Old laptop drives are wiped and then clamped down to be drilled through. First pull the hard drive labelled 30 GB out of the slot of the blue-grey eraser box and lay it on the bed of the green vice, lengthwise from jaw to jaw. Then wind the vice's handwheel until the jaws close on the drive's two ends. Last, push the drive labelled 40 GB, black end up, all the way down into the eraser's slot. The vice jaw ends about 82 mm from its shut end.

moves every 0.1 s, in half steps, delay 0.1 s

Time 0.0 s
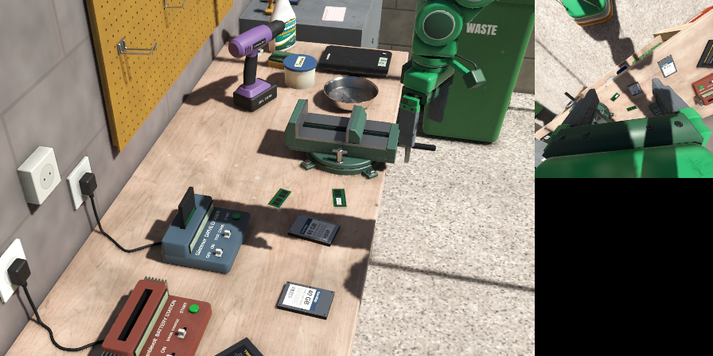C537 R567663500501600500436500423094e633588487

hold
R493504501502492501500
R480512504505480504500
R463520509507462508500
R447528510510446511500
R435536511511434514500
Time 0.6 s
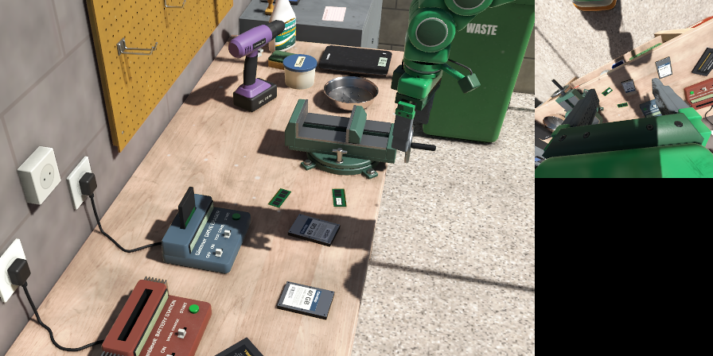C537 R561666502496600503454501411094e630589487

R430536513512430517500
R428536512514426518500
R428536512516426517500
R426538511522426515500
R427540514524428514500
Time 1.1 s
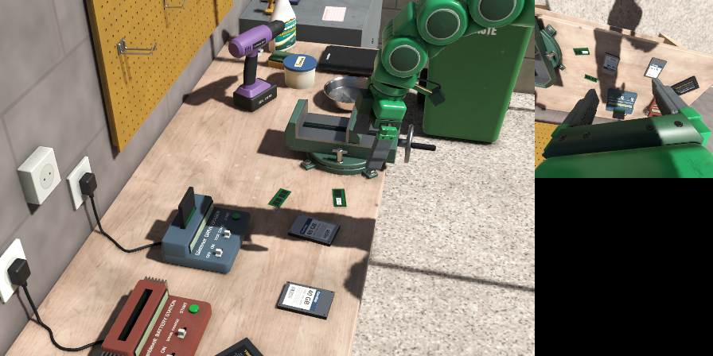C537 R542676505479598507518511402094e622596489

R427540514527430513500
R427538514531430515500
R430536511531430515500
R430534513532432513500
R428534512536432513500
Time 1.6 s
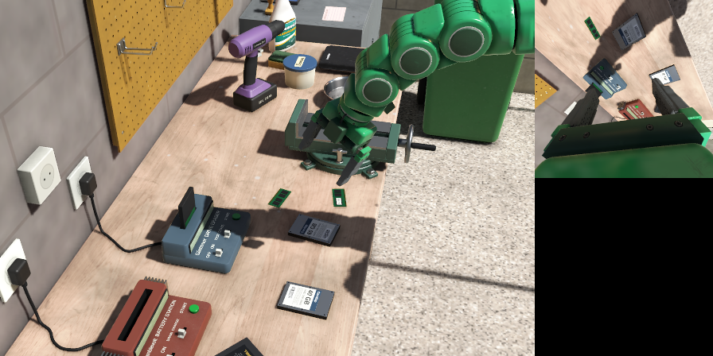C537 R522687508462592512571538440094e613605492

R428536512540434510500
R428538512542436509500
R425534513544438510500
R429534515546440511500
R430536513547440509500
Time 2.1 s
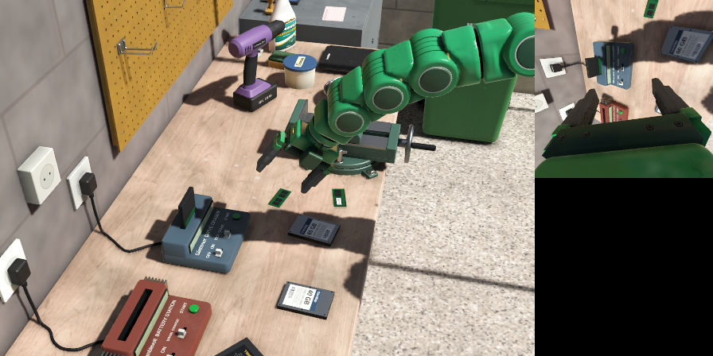C537 R502698512446582517584554508094e602616493

R428536512549440508500
R428532512552442507500
R428532512555446506500
R428536512556450507500
R428538512559450506500
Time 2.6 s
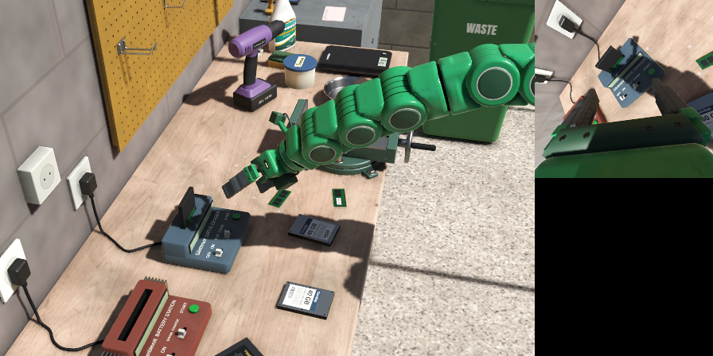C537 R482708515432570521560537571094e590630494

R428540512557450505500
R432546512547460504500
R436546514533472505500
R449546514521482503500
R466532511509492504500
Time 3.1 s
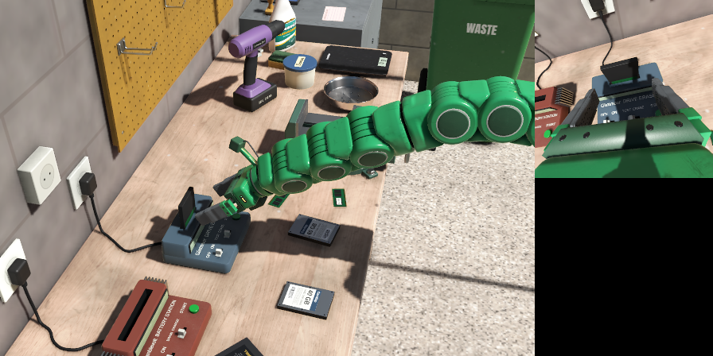C537 R464720518423560521528502596094e577649495

R480522506
hold
hold
R499496502
hold
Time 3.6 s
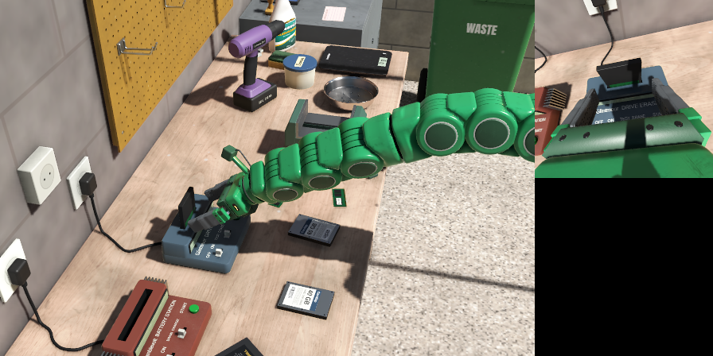C537 R460724519421558521526500597094e573655496

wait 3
R498498499
R488502503
R478506505
R474508508502500501500
R477510507
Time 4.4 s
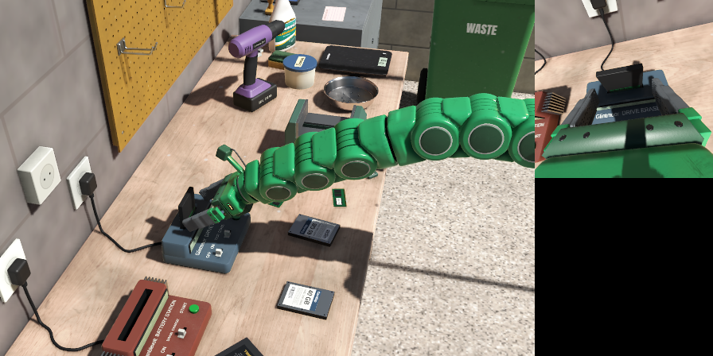C537 R457725520421558521526500597094e572658496

R485506504
R495500502500500500500
hold
R502500501500500500460
R502500501500500500460
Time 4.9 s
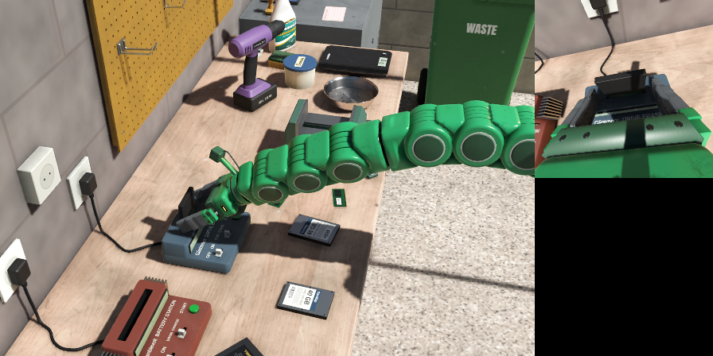C537 R454726521421558521526500597091e569661496

R500498500500500500460
R500498500500500500460
R500498500500500500490
R500498500500500500490
R500498500500500500490
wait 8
R500486500
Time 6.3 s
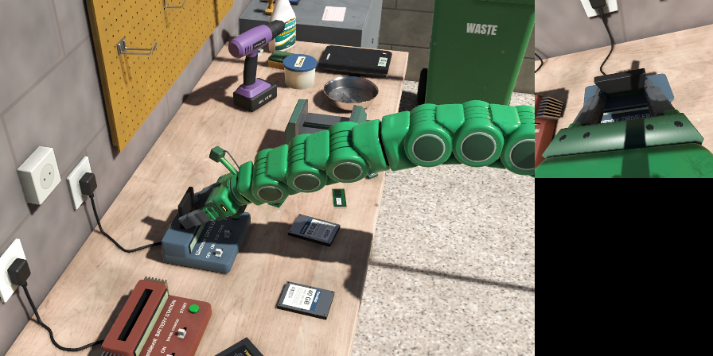C537 R454726521421558521526500597069e569661496

R500472500
R500454500
R503440499
R503440499
R500454500
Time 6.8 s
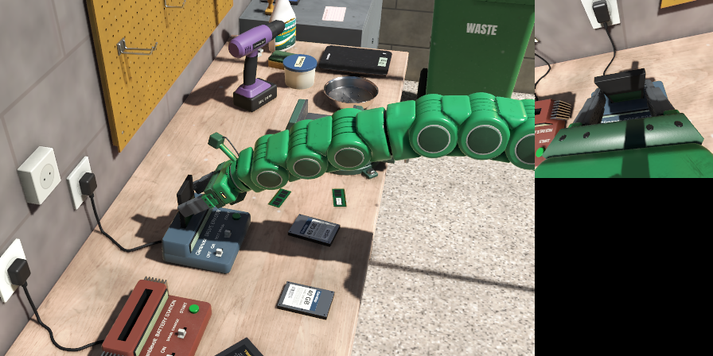C537 R455716521422558521526499597069e570656495

R501478503
R501494503
R499502502
hold
hold
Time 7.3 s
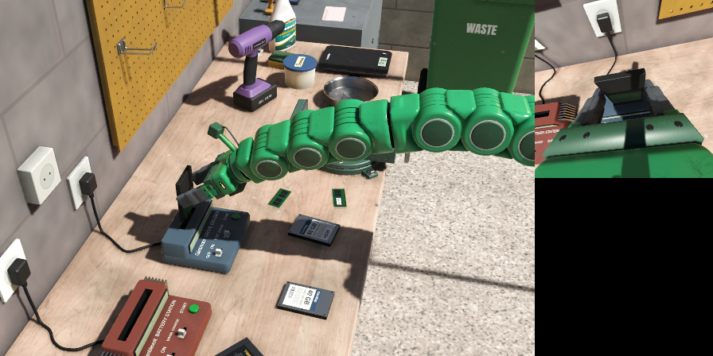C537 R454712521421558521526500597069e571653495

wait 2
R511498510488508501500
R525496523476518504500
R539494539460532505500
R552494549446542507500
R558492559437548508500e540476541
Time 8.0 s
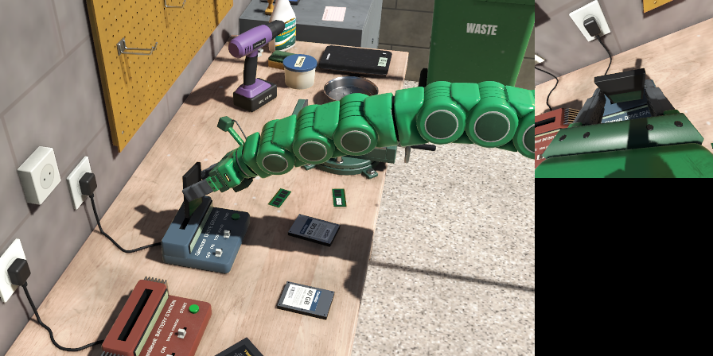C537 R459712526423560521538517591069e574650499

R561494562434552508500e542480547
R564496566432556508500
R561490562437554508500
R561492562437556508500
R563496563437558506500
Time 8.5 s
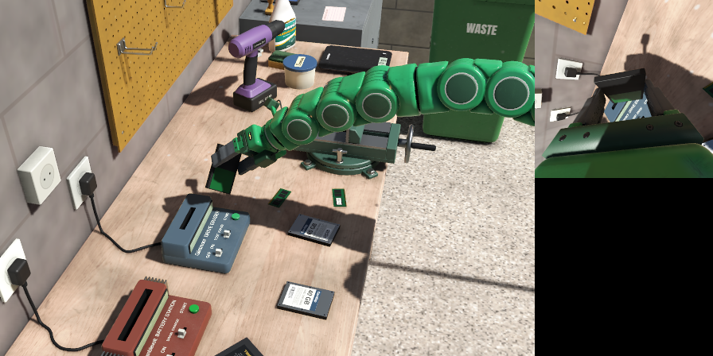C537 R476709542427566519568563538069e586643512

R566496562437558506500
R563492563439560507500
R563492563442562506500
R565494564442562506500
R563494563442562506500
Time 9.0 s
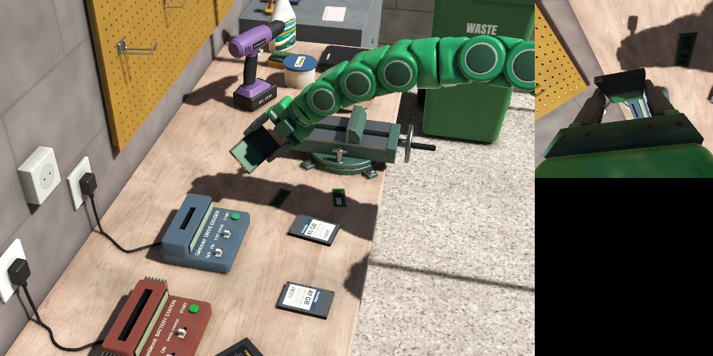C537 R493708559434573518562567459069e598638525

R562490565444564506500e541498539
R563490563445566505500
R563494563447566504500
R565494568449566505500
R567494569451564505500
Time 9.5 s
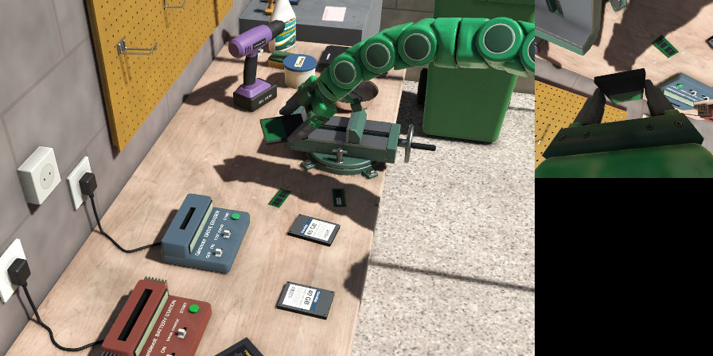C537 R510707575440579516516532407069e609636536

R570496571461552503500
R574504573471536500500
R569510573485518499500
R565520568496506500500
R546538548
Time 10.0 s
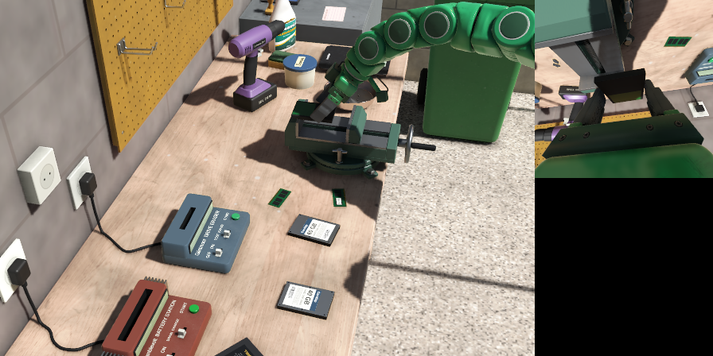C537 R529707594445582514476500403069e621637547

R523556522
R509554509
R503540504
R500518500
R501504498
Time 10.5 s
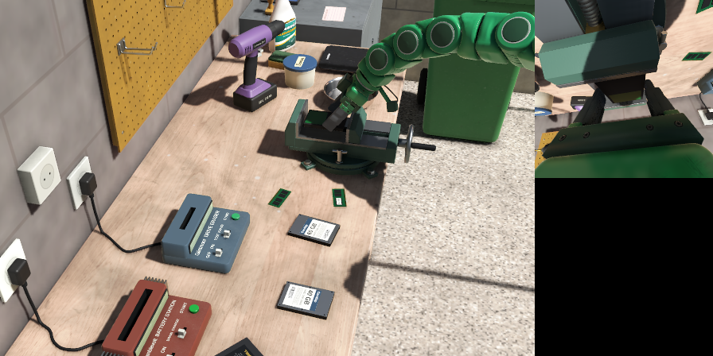C537 R536720601445582514475500403069e625643553

hold
hold
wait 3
R496510498
R495520497
R495522497
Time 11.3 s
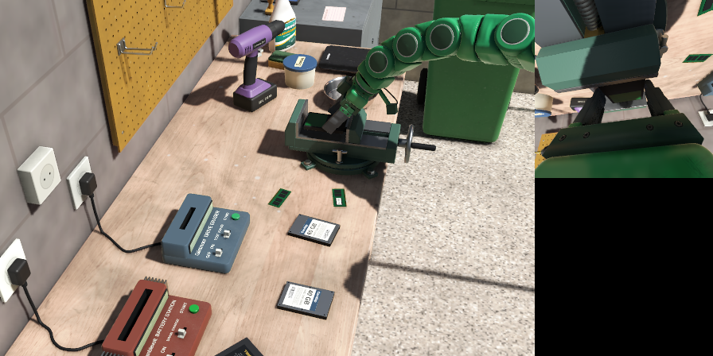C537 R535721601445582514475500403069e625644553

R495518497502502501500
R496510498
R498504499500500500514
R499504502
hold
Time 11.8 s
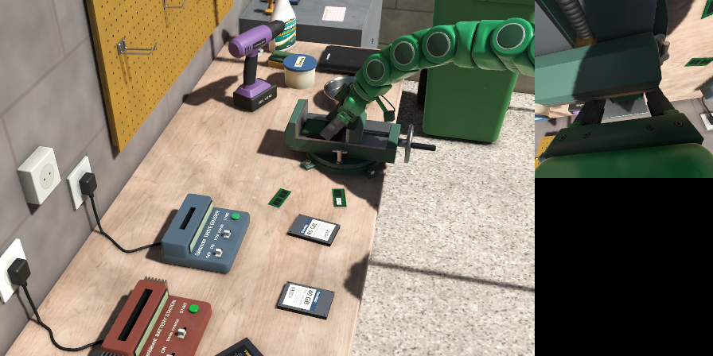C537 R534725600445582514475500403070e623646553

hold
hold
hold
R501484498497500496500
R505464498497500492500
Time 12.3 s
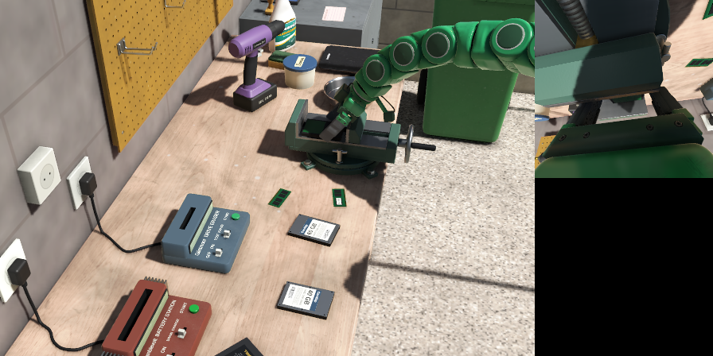C537 R534725600445582515475501403083e623646553

R511436496496500485500
R521426492494500480461
R546442482494500480500
R576466474494500484500
R590488470495500487500
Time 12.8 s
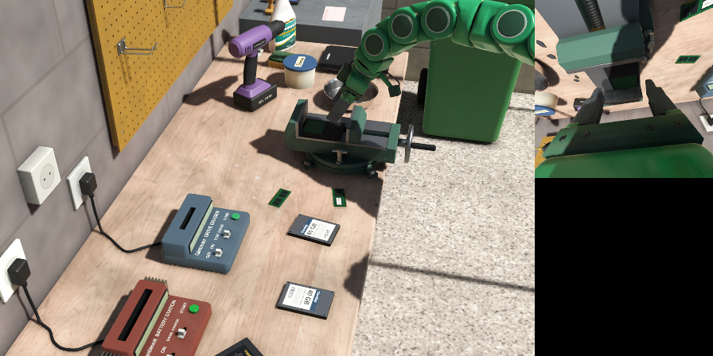C537 R540711598457589512475500403066e622635550

R596498466496500489500
R598506467496500489500
R600506466496500489500
R604508463495500491500
R605508461495498491500
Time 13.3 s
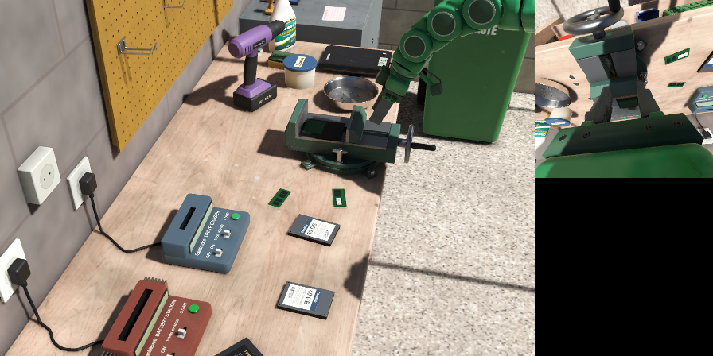C537 R565710589466593510474501403044e645624553

R602508462496498489500
R601510464496500489500
R580530472495500491500
R551552480496500494500
R523556489
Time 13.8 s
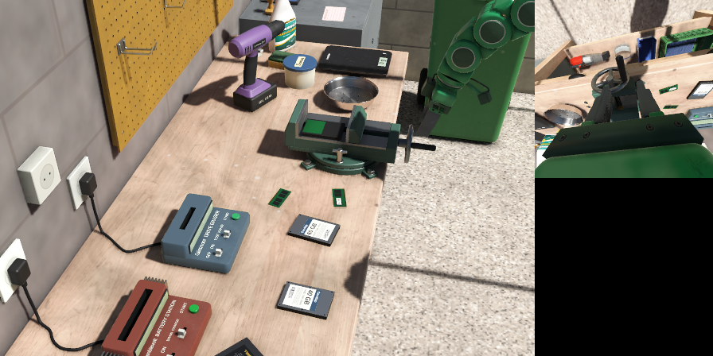C537 R593716580473596508474501403044e667620553

R504542497497500496500
R497524501
hold
hold
hold
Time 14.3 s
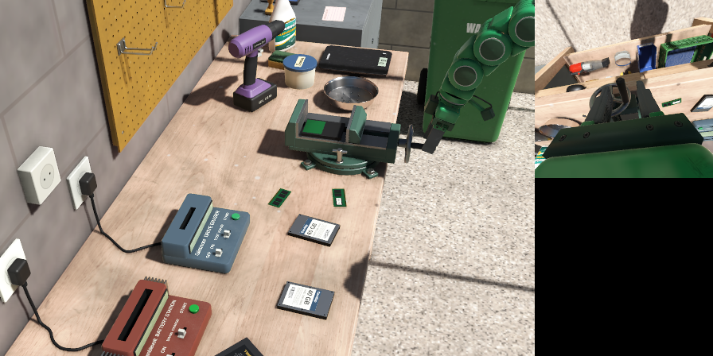C537 R594724579475597507474500403044e665623554

hold
R495512502
R492526503
R491538505500498500500
R493544506
R494538504
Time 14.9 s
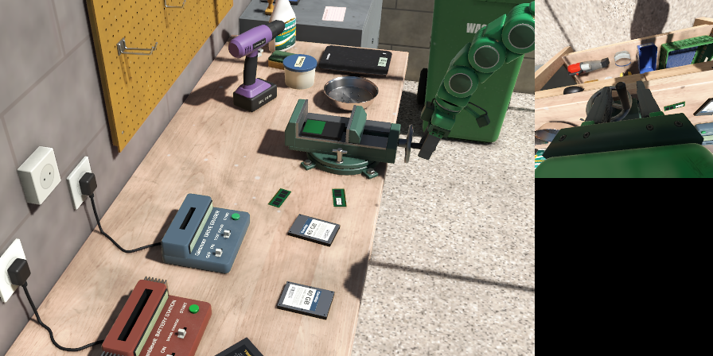C537 R592731580475597506475500403044e662626556

R495526502
R497512501
hold
R500500500
R500500500500500500473
hold
